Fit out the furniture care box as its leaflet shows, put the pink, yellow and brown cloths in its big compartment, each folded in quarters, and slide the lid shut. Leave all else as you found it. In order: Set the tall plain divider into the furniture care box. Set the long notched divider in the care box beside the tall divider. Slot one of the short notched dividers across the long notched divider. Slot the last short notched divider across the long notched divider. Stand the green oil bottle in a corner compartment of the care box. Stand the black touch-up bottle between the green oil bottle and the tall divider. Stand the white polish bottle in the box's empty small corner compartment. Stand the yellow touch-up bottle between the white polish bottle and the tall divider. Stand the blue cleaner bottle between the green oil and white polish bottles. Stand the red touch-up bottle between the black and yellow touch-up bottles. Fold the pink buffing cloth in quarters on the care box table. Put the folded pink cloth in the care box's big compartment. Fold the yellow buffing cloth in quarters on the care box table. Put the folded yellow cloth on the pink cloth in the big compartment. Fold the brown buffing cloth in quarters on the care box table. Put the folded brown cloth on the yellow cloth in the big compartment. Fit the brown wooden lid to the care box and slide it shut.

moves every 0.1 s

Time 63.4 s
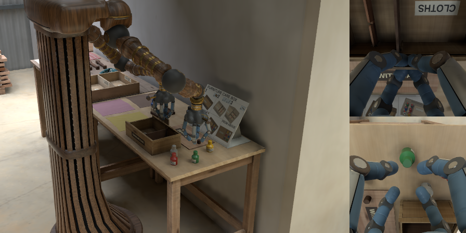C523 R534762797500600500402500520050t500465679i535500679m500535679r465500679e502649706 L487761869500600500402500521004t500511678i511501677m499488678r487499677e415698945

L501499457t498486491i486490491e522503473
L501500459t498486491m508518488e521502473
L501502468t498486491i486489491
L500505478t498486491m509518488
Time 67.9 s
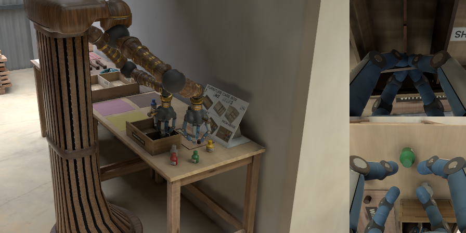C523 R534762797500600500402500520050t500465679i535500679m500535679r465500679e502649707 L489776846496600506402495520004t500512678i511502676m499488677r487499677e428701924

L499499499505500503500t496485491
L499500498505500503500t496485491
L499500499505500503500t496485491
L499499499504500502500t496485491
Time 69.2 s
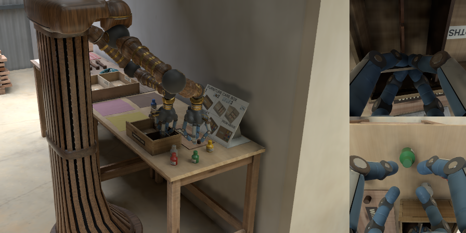C523 R534762797500600500402500520050t500465679i535500679m500535679r465500679e502649707 L489776845490598515403487520004t500512678i511502676m499488677r487499677e434699918

Lt496485490
Lt496485490
Lt496485490
L499502500t497485491
L499504500t497485491
L498505500t497485491
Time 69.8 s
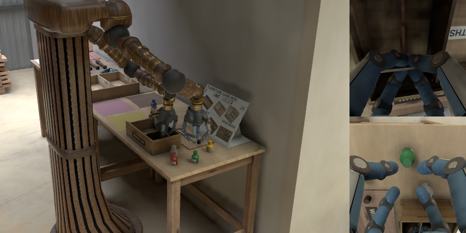C523 R534762797500600500402500520050t500465679i535500679m500535679r465500679e502649707 L489777845490598515403487520004t500512678i511502676m499488677r487499677e434699918

L498505501t497485490
L499505501t497485490
L499505500t497485490
L499505500t497485491
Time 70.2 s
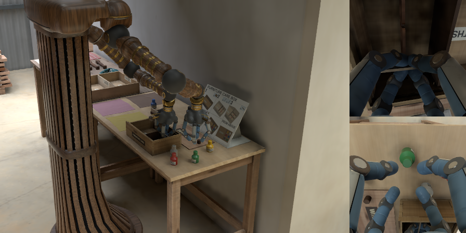C523 R534762797500600500402500520050t500465679i535500679m500535679r465500679e502649707 L489780845490598515403487520004t500512678i511502676m499488677r487499677e433700917

L499505500t497485491
L499505501t497485491
L498505501t497485490
L498505500t497485490
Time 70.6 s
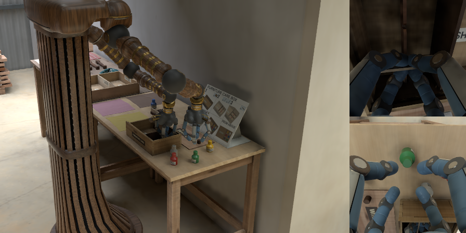C523 R534762797500600500402500520050t500465679i535500679m500535679r465500679e502649707 L489782845490598515403487520004t500512678i511502676m499488677r487499677e433700917

L498505500t497485490
L499505500t497485491
L499505500t497485490
L498499501t497485491m512515491
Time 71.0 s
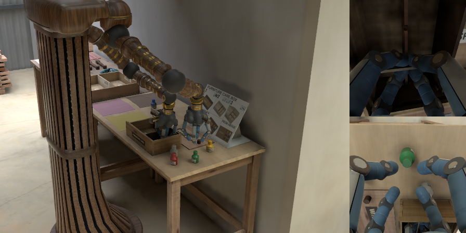C523 R534761797500600500402500520050t500465679i535500679m500535679r465500679e502649707 L489784845490598515403487520004t500512678i511502676m499489676r487499677e432701916

Lt497485490
Lt497485490m512516490
Lt497485490
Lt497485491
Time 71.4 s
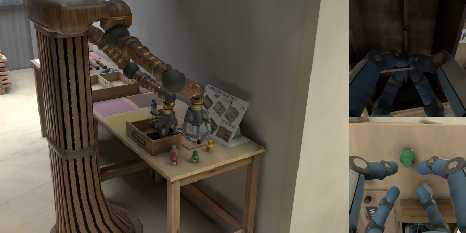C523 R534762797500600500402500520050t500465679i535500679m500535679r465500679e502649707 L489783845490598515403487520004t500512677i511502676m499488677r487499677e432701916

Lt497485491
Lt498490494i491496495m504510494r513504492
Lt500498499i498498499m502503499r503502499
Lt500501500i501500500m500499500r499500500
Lt500501500i502499500m500499500r499501500
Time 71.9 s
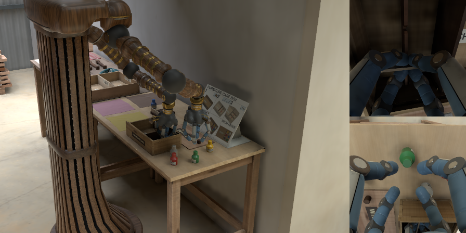C523 R534762797500600500402500520050t500465679i535500679m500535679r465500679e502649707 L489783845490598515403487520006t500513678i512503677m498488677r485498678e432701916

L499500500t500501499i502499500m501498500r499501499
Lt500502499i502499500m501497500r498501499
hold
Lm501497501
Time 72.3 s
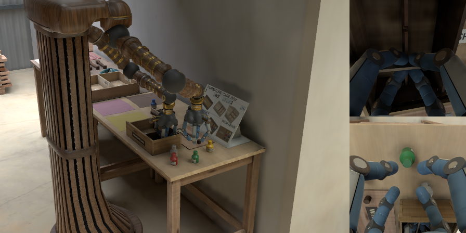C523 R534762797500600500402500520050t500465679i535500679m500535679r465500679e502649707 L489783845490598515403487520011t500516677i515503677m498486677r483499677e432701916

Li501499500
hold
Lm501497500
Lm501497501
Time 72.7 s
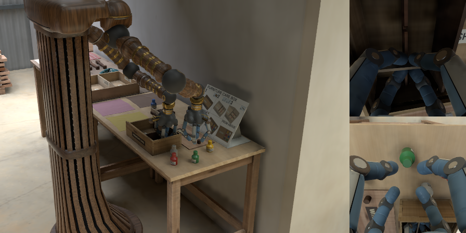C523 R534762797500600500402500520050t500465679i535500679m500535679r465500679e502649707 L489783845490598515403487520012t500516677i515502677m499485677r483499677e432701916

hold
Lm501499501
Li499500500
L498498501
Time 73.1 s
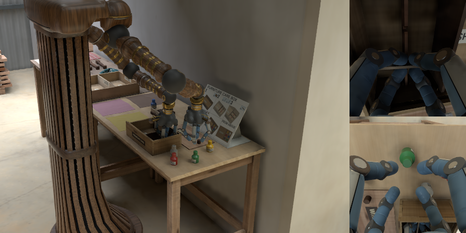C523 R534762797500600500402500520050t500465679i535500679m500535679r465500679e502649707 L489783845490598515403487520013t500516677i515502677m499484677r483499677e432701916

L498495501
L499492501499500500500m500501500
L499492501497500498500m499501500
L498493501494500496500
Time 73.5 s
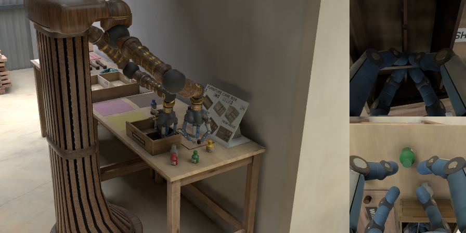C523 R534762797500600500402500520050t500465679i535500679m500535679r465500679e502649707 L489781845491599513403489520013t500516677i515502677m499483678r483499677e431701918

L498494501493500496500
L499494502493500496500
L499494502493500496500
L498495501494500496500
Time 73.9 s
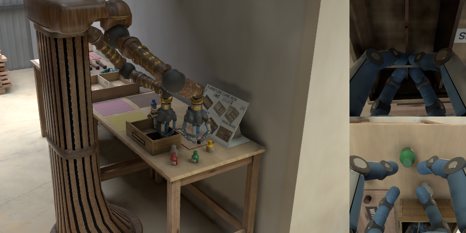C523 R534761797500600500402500520050t500465679i535500679m500535679r465500679e502649707 L489779845498600503402497521013t500516677i515502677m499484678r483499677e424704924

L498497500
hold
hold
hold
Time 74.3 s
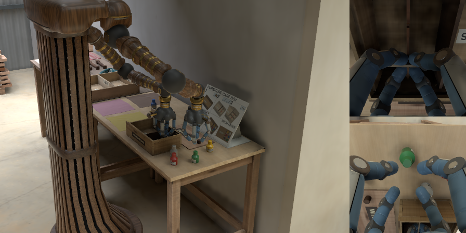C523 R534762797500600500402500520050t500465679i535500679m500535679r465500679e502649707 L489778845500600500402500521013t500516677i515502677m499484678r483499677e423705925

L499500501
L498502501
L498504501
L498505500
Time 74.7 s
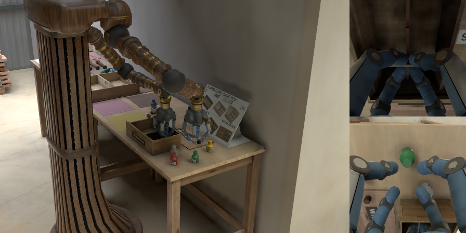C523 R534762797500600500402500520050t500465679i535500679m500535679r465500679e502649707 L489779845500600500402500521013t500516677i515502677m499484678r483499677e422705925

L499505500
L499505500
L498505500
L498505500
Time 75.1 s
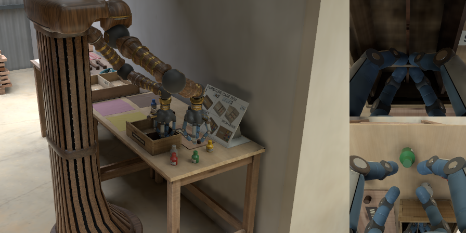C523 R534762797500600500402500520050t500465679i535500679m500535679r465500679e502649707 L489782845500600501402499521013t500516677i515502677m499484678r483499677e422705924

L498505500e502498500
L498504500
L499504501
L499504500
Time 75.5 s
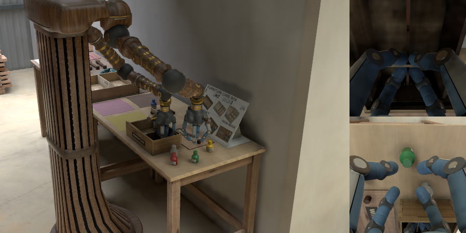C523 R534762797500600500402500520050t500465679i535500679m500535679r465500679e502649707 L489784845500600500402500521013t500516677i515502677m499484678r483499677e422705924

hold
L498499500
hold
hold
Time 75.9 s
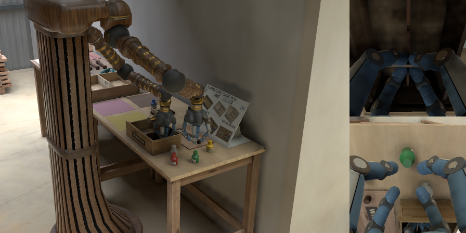C523 R534762797500600500402500520050t500465679i535500679m500535679r465500679e502649707 L489784845500600500402500521013t500516677i515502677m499484678r483499677e422705924

Lt500501500i501500500
Lt500505501i506499501m501495501r495500501
Lt500506501i507499501m501494501r494501501
Lt500505501i506499502r496501501
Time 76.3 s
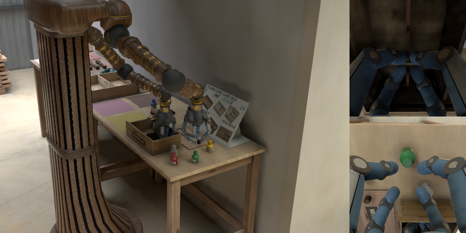C523 R534762797500600500402500520050t500465679i535500679m500535679r465500679e502649707 L489785845500600500402500521020t500520678i519501677m499480678r479499678e422705924

hold
Li502499501r499500501
Lm500499500
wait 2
L499491501
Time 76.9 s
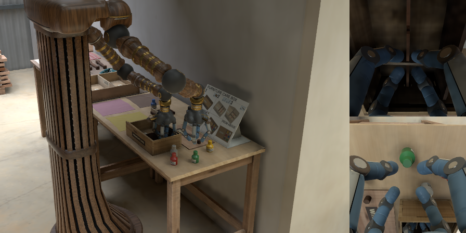C523 R534762797500600500402500520050t500465679i535500679m500535679r465500679e502649707 L489785845500600500402500521026t500523679i523500679m499477679r477500679e422705924

L499483501
L499479501
L498479500
L498478504
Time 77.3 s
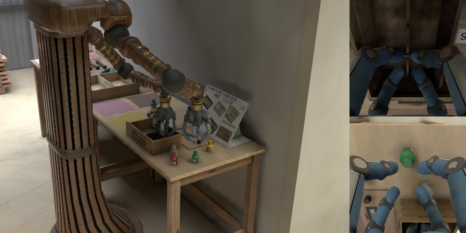C523 R534762797500600500402500520050t500465679i535500679m500535679r465500679e502649707 L489777845500600500402500521026t500523679i523500679m499477679r477500679e423704926

L498476507e505493508
L498475508e506492509
L498478511r501500500e503494510
L496486524t500499500i499500500m501501500e493497517
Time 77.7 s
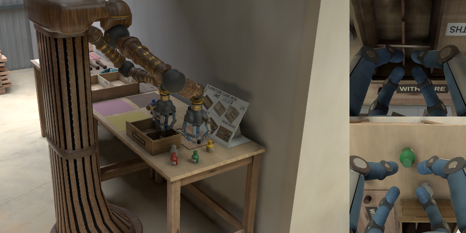C523 R534762797500600500402500520050t500465679i535500679m500535679r465500679e502649707 L489767849500600500402500521026t500523679i523500679m499477679r477500679e423702930

L493494538e483498526
L490498545m500501500e477498529
L490499547500500500500e477497529
L491499546e477496528
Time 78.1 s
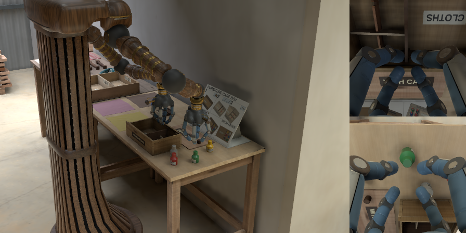C523 R534761797500600500402500520050t500465679i535500679m500535679r465500679e502649707 L485765867501600500402501521024t500522679i522500679m500478679r478500679e413701942

L492499545e478495526
L492498545e479493525
L492498545e478492525
L492499545e478492524
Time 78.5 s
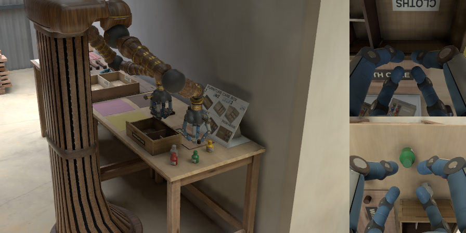C523 R534762797500600500402500520050t500465679i535500679m500535679r465500679e502649706 L482764886501600500402501521024t500522679i522500679m500478679r478500679e402699954

L491499545e478491523
L491498546e477490522
L491499546e477489520
L492503546e478490519
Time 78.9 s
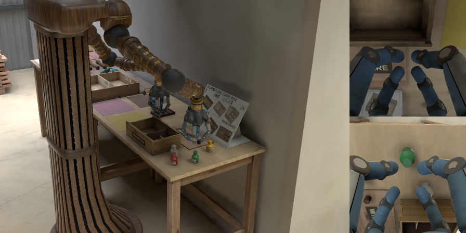C523 R534761797500600500402500520050t500465679i535500679m500535679r465500679e502649706 L478764906501600500402501521024t500522679i522500679m500478679r478500679e390695963

L492507546e478490517
L493508548500500500500e479490515
L493508548e479490514
L492508547e481491513
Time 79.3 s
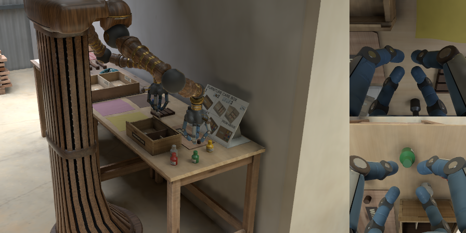C523 R534762797500600500402500520050t500465679i535500679m500535679r465500679e502649706 L475768927500600500402501521024t500522679i522500679m500478679r478500679e380691970

L492508547e483491512
L492509547e484491510
L492509548e486491509
L493508548e488491508
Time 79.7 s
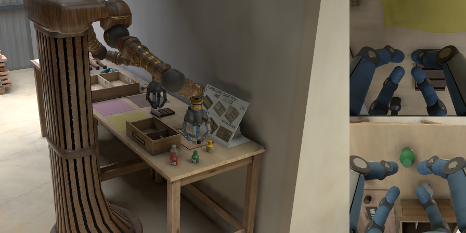C523 R534761797500600500402500520050t500465679i535500679m500535679r465500679e502649706 L472772947500600500402500521024t500522679i522500679m500478679r478500679e372687975

L493509545e490492507
L494513532
L496517519
L497519512
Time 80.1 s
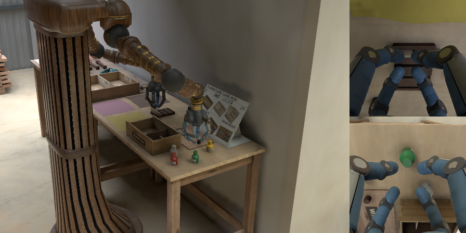C523 R534762797500600500402500520050t500465679i535500679m500535679r465500679e502649706 L469778962500600499402500521024t500522679i522500679m500478679r478500679e368685976

L497518510
L498511506
hold
L499499501
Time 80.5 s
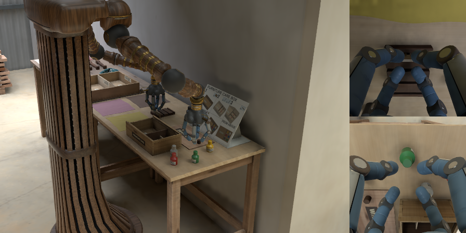C523 R534762797500600500402500520050t500465679i535500679m500535679r465500679e502649706 L469783965500600500402500521024t500522679i522500679m500478679r478500679e368687975

hold
hold
L499501500
L499504500
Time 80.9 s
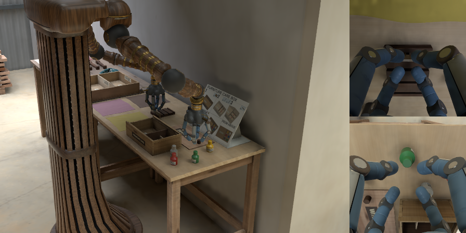C523 R534762797500600500402500520050t500465679i535500679m500535679r465500679e502649706 L469784965500600500402500521024t500522679i522500679m500478679r478500679e368687975

L499505499
L498505499
L498505500
L498505500
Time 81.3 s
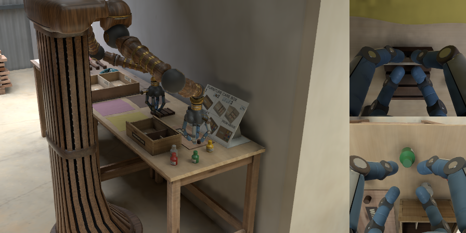C523 R534762797500600500402500520050t500465679i535500679m500535679r465500679e502649706 L469786965500600500402500521024t500522679i522500679m500478679r478500679e368688974

L499505500
L499505500500499500500
L499503500
L499501500500500500500
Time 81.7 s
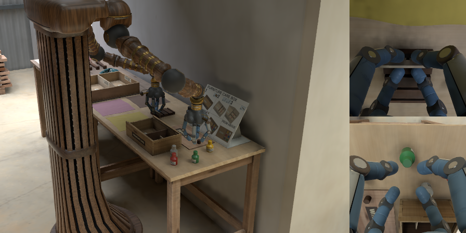C523 R534762797500600500402500520050t500465679i535500679m500535679r465500679e502649706 L469788965500600500402500520024t500522679i522500679m500478679r478500679e369689973

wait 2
Lt500498500i497500500m500502500r503500500
Lt500495500i495500500m500504500r505500500
Li495500500m500505500r506500500
Lt500495500i495500500m500505500r506500500
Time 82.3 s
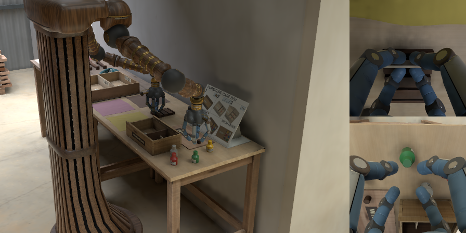C523 R534762797500600500402500520050t500465679i535500679m500535679r465500679e502649706 L469788965500600500402500520015t500517679i517500679m500482679r482500679e369689974

Lt500495500i495500500m500505500r506500500
Lt500495500i494500500m500505500r506500499
Lt500499499i498500499m500502499r503500498
Lt500495497i492499495m501508495r510501494
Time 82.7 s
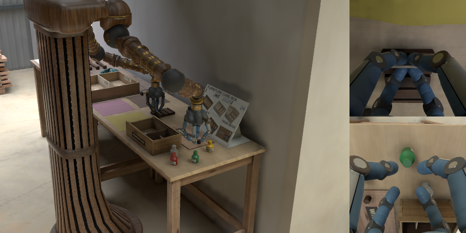C523 R534762797500600500402500520050t500465679i535500679m500535679r465500679e502649706 L469788965500600500402500520010t500515679i514501680m499485679r485499680e369688974

Lt500491494i486499490m501514491r516502490
Lt500488493i483499489m501517490r518502489
Lm501515491
Lt500490494i486497492m502515491r517503490
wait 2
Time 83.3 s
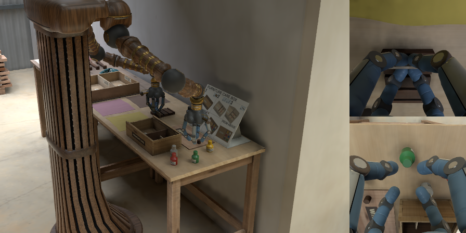C523 R534762797500600500402500520050t500465679i535500679m500535679r465500679e502649706 L469788965500600500402500520006t500513678i512501677m499487678r487498678e369689974

L499494500
L499489500
L498488500i486496492r517504490
L498488500
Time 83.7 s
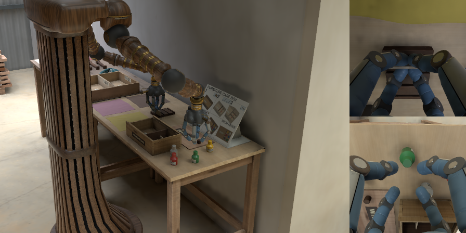C523 R534762797500600500402500520050t500465679i535500679m500535679r465500679e502649706 L469785965500600500402500520006t500513678i512501678m499487678r487498678e368687974

L499483500e502492506
L499478500r517505490e502490508
L499477501
L499478497
